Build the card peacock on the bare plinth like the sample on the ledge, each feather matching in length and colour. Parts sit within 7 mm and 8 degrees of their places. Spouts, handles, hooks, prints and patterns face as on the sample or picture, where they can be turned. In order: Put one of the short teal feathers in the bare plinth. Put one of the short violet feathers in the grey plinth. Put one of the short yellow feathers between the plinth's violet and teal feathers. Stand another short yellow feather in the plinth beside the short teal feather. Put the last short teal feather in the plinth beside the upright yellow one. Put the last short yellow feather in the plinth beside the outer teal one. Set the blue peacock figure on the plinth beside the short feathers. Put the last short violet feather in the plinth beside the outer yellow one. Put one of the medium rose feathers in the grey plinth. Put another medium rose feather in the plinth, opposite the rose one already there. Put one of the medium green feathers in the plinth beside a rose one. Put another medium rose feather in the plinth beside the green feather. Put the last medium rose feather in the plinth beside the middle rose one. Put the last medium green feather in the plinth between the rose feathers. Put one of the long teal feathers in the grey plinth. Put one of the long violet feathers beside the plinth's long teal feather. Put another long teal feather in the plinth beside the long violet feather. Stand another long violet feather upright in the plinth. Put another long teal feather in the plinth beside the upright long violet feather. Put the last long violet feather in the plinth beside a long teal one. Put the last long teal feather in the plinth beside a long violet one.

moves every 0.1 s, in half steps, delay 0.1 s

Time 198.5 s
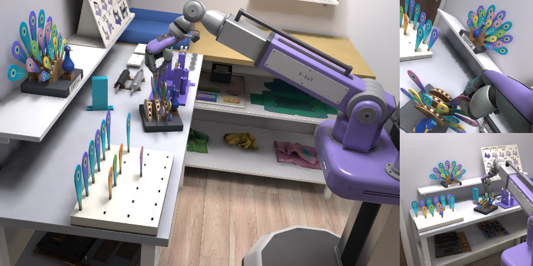C531 R481638575499600503404500473000t514540622i523552620m506552623r492529564l483531557e530595578

R500510498
R502510498
R502510498
R502508500500502500500i499495499
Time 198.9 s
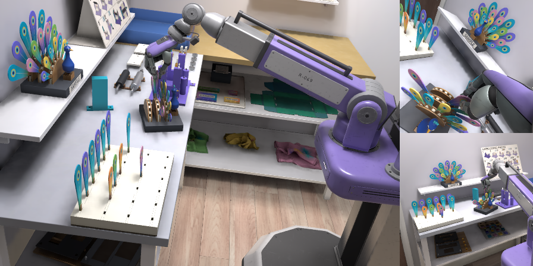C531 R481641574500600503404501473000t514540622i523552620m506552623r492529564l483531557e530597577

R500504500
R500498500500500500500
hold
hold
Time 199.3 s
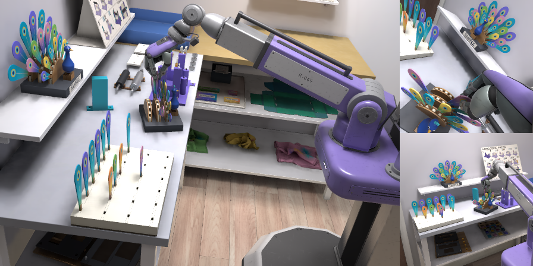C531 R481641574500600503404501474000t514540622i523552620m506552623r492529564l483531557e530597577

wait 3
R502500502t501508497i500497499m500496498r500500499
Rt500501500i500499500m500499500r500500499
R500500504t500499500i500501500m500501500r499500500
Rr499500500
R500500504t500500499i500501500m500501499r500500499
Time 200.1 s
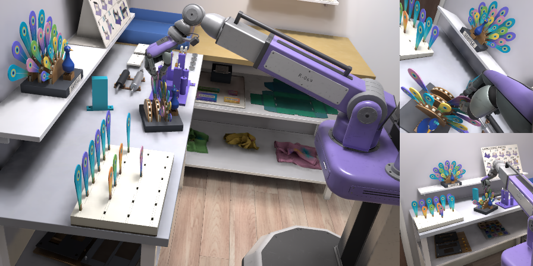C531 R481641574500600503404501473000t514538622i524553621m506553623r492529565l483531557e530597577

Rt500499500i500502501m500501500r500500499
R502498504t500496500i500505501m500505500
R502496504t500492500i500508502m500508500r500501506l500500506
R502480502t501495500l500500505
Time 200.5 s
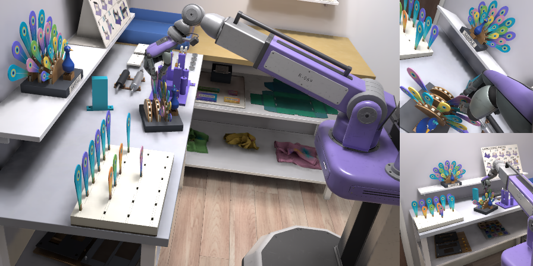C531 R481641575500600503404501473003t514537622i524555621m506555623r492528565l483531557e530597578

R500462500t501498500l499501509
R500448494i500502500m500502500r499501503l499500504
R502444482r499501503
R503458450498502500500r499501503l500501502
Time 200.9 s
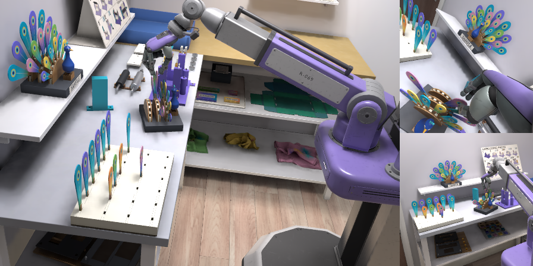C531 R481633574500600503404501474015t515532622i524562623m506562623r492530572l482531564e530589577

R502474418498504500500r500501503l500501502
R501492400500508500500r500501503l500501502
R501502394500508500500r500501503l500501502
R501508388498508500500l500500504
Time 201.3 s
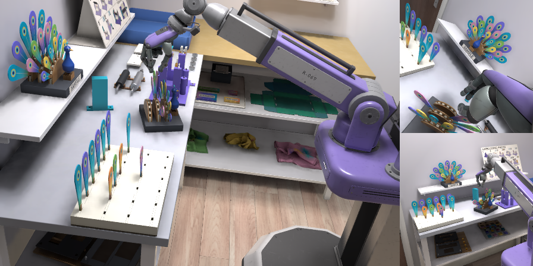C531 R481629558500600503403501477015t515532622i524562623m506563623r491531576l482532566e530587560

R501512388498510500500
R503512390498510500500r500500501
R503512392498510500500
R501512392498508502500
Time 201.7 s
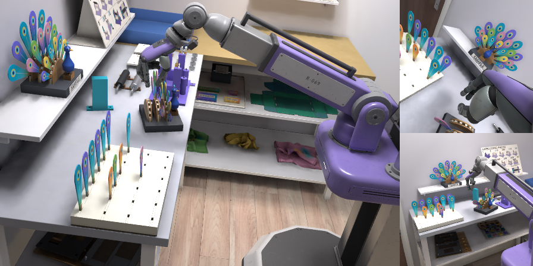C531 R481631538501600502401501483015t515532622i524562623m506563623r491532578l482532570e531589545

R501512392498508502500
R503512390498508500500
R503512390498510500500
R501512392498510500500
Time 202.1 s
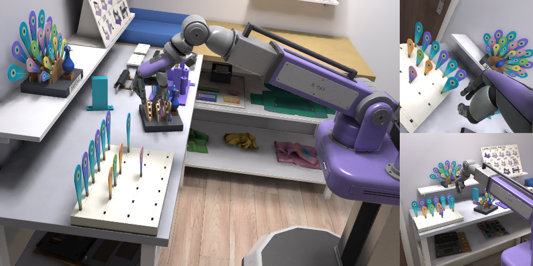C531 R481634515500600501401501489015t515532622i524562623m506563623r491532578l482532570e531592525

R501514392498510500500
R501516396498508500500
R503520402498506502500
R502522422498504502500
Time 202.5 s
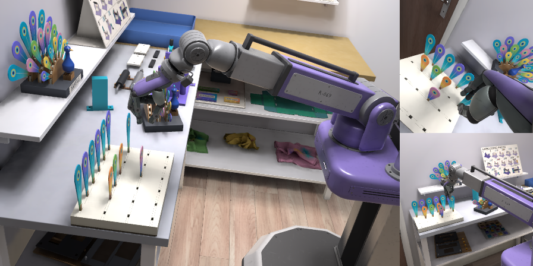C531 R481637493501600501400501496015t515532622i524562623m506563623r491532578l482532570e531594505

R501524446
R501522470
R502516486
hold
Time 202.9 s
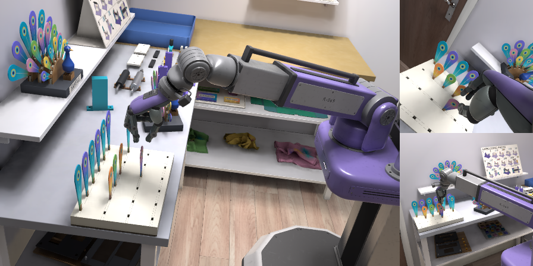C531 R480642480500600500400500498015t515532622i524562623m506563623r491532578l482532570e531598494

R502502502
hold
hold
hold
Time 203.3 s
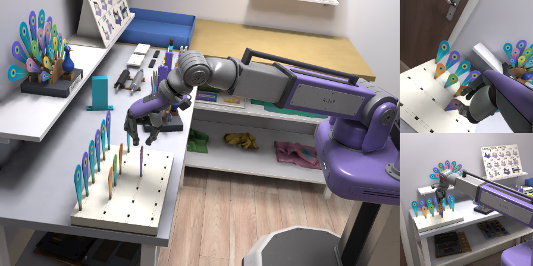C531 R481644479500600500400500498015t515532622i524562623m506563623r491532578l482532570e531600494

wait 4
R502508504
R502522504t500502500i500497499m500499500
R502534502t500505500i500494499m500496500
R502538500t500505500i500497499
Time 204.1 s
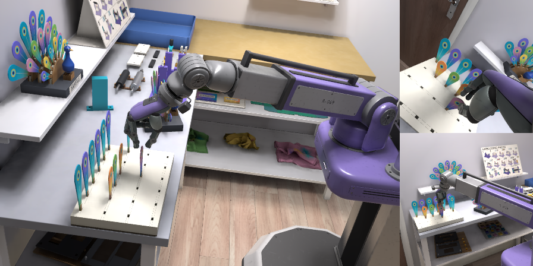C531 R481647480500600500400500498013t515533622i524561622m506562623r491532578l482532570e531601494

R502530500t500505500m500496500
R502520502t500504500i500499500m500496500
Rt500504500i500496499m500496500
Rt500504500m500496500
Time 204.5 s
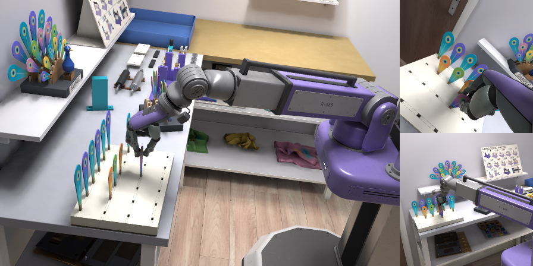C531 R481653480500600500400500498003t515539622i524558622m506557623r491532578l482532570e531607494

R500498502t500504500i500496499m500496500
Rt500501499i499500500m500499500
Rt501507496i499498499m500498498r500499498l501500499
Rt501513494i499495498m499495497r500499496l502499496
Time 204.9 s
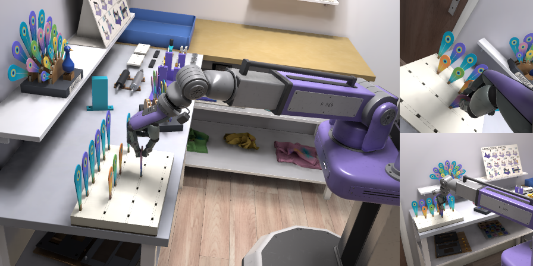C531 R481653480500600500400500498000t515541622i523556621m506555623r491531578l482532570e531607494

Rt502515494i499493498m499494497
Rt501513495r500499496l502499496
Rm500493497r500499496l501499496
Ri498493498r500499496
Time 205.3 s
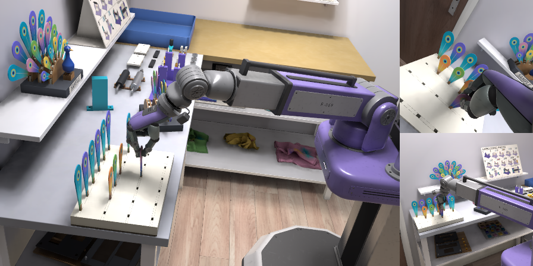C531 R481653480500600500400500498000t515542621i524555621m506554622r492530574l483531565e531607494

R502496502r500499496l501500496
R502486502r500499496l501500497
R502470500
R502456504r500499496l500500497
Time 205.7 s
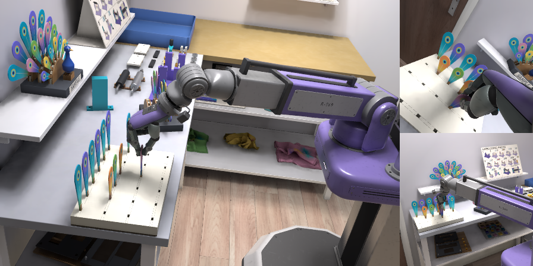C531 R481650480500600500400500498000t515542622i523555621m507554622r492529570l484530560e531605494

R502446512
R503444534502498500500r500500496
R506442566504494500500
R507450592506490500500r500500497l500501499
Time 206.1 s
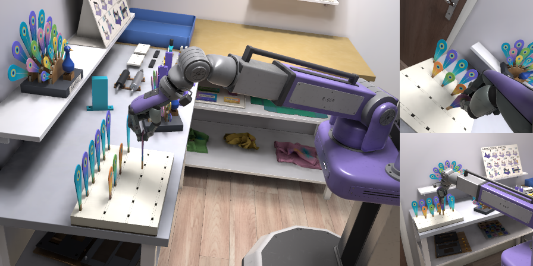C531 R481640486500600501400500496000t515542622i523555621m507554622r492529566l483530558e532596499

R507458604508488500500
R507466606508486500500
R509468608508486502500r500501497
R509470610510486502500
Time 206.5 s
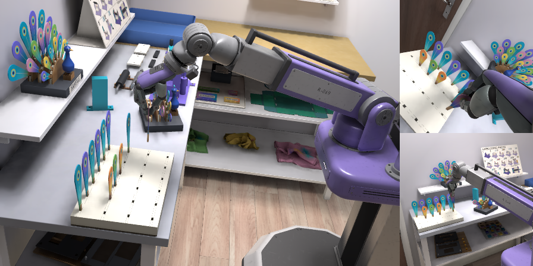C531 R482632508499600506401500487000t515542622i523555621m507554622r492529565l483531556e533590517

R509472608510486500500
R507474610510486500500
R507474610508486502500
R507478610508486502500
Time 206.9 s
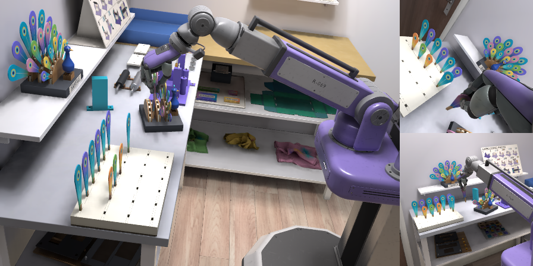C531 R484628527497599512402500478000t515542622i523555621m507554622r492529564l483531556e535587531

R509482612510486500500
R507494608510486500500
R505508604508488500500
R504522590506492500500
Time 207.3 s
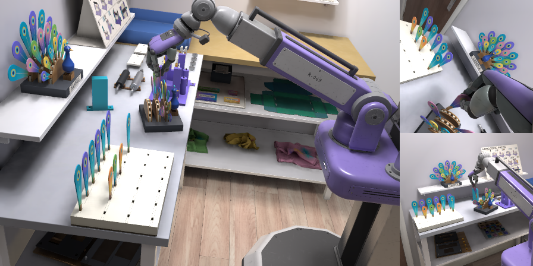C531 R485626552495598518406501467000t515542622i523555621m507554622r492529564l483531556e536585554

R502532562504496500500
R501534534
R502528516
R502516506
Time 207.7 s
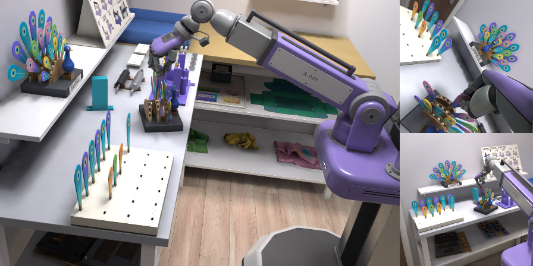C531 R485632561495598519406502465000t515542622i523555621m507554622r492529564l483531556e536590561

hold
hold
hold
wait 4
R500500498500502502500
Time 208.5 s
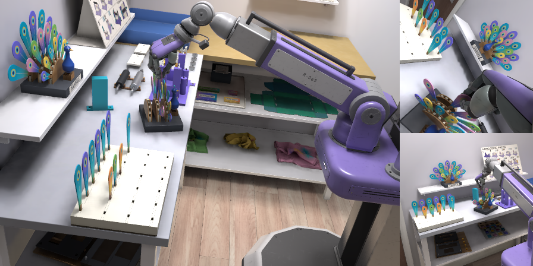C531 R485633561495598519406502466000t515542622i523555621m507554622r492529564l483531556e536591561

R500500498500508502500i500495498m499493496
R500502500498510502500
R500504502498508502500
R500508504
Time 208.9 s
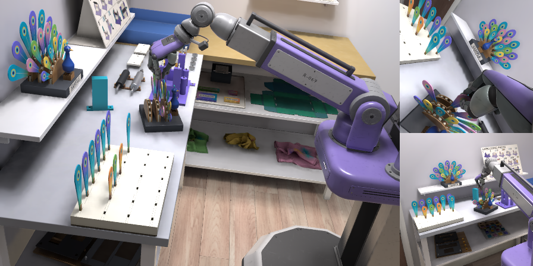C531 R485634561494598519405500470000t515542622i524554621m506554622r492529564l483531556e537592560

R500510502
R500510504
R502508504
R502508504500502500500
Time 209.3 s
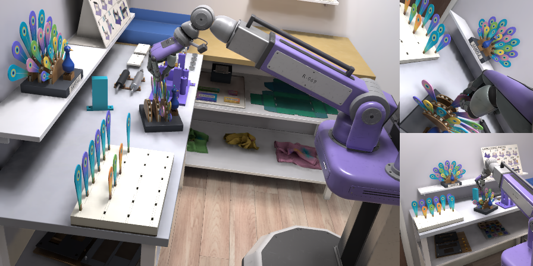C531 R485636561494598519404500471000t515542622i524554621m506554622r492529564l483531556e537594560

R502508502
R500510502
R500510502500502502500
R500510504
